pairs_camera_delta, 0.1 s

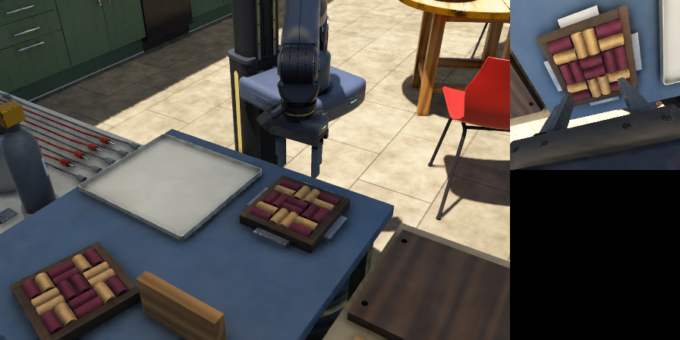R 91 -9 1025, 5 83 55, -82 -28 49, 70. Base. Camera 692, -3 -83 -56

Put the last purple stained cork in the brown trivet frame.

position x=-2 y=-38 z=-24 rotation rx=+0.1 ry=+0.0 rz=+0.0 grip=+30 | base forward=+0 left=+0 turn_left=+0.0
